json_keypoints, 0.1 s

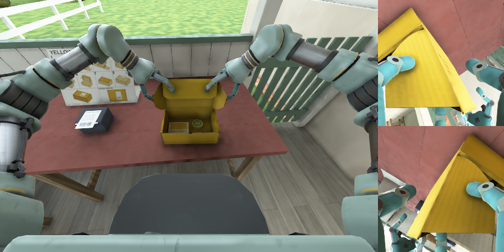R 579 -112 199, 14 58 -80, -99 2 -15, 81, tips 0 -48 147, 45 23 147, -41 25 147. L 576 104 199, 14 -58 -80, 99 3 15, 82, tips 0 48 147, 45 -23 146, -41 -25 146. Base. Head 0 49. Camera 101 0 512, 66 0 -75, 0 -100 0
{"right": {"points": [562.4, -182.0, 294.8, 629.0, -113.2, 206.5, 528.9, -110.9, 190.9], "thumb": [0.0, -47.5, 146.5], "index": [44.7, 22.7, 146.7], "middle": [-41.4, 25.0, 146.9]}, "left": {"points": [558.3, 173.8, 295.2, 626.0, 106.1, 206.7, 525.4, 102.8, 190.9], "thumb": [0.0, 47.8, 146.7], "index": [45.4, -22.9, 146.1], "middle": [-41.3, -24.9, 146.5]}, "base": [0.0, 0.0, 0.000], "head": [0.000, 0.851]}

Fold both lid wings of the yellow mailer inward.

{"right": {"points": [544.7, -174.2, 295.8, 611.7, -99.6, 213.5, 514.7, -95.2, 197.5], "thumb": [0.0, -47.5, 146.6], "index": [38.7, 26.8, 146.7], "middle": [-41.1, 22.5, 147.3]}, "left": {"points": [540.3, 166.0, 296.1, 608.6, 92.7, 213.6, 511.4, 86.7, 197.6], "thumb": [0.0, 47.7, 146.7], "index": [39.8, -25.5, 146.0], "middle": [-41.2, -22.6, 146.5]}, "base": [0.0, 0.1, 0.000], "head": [0.000, 0.849]}
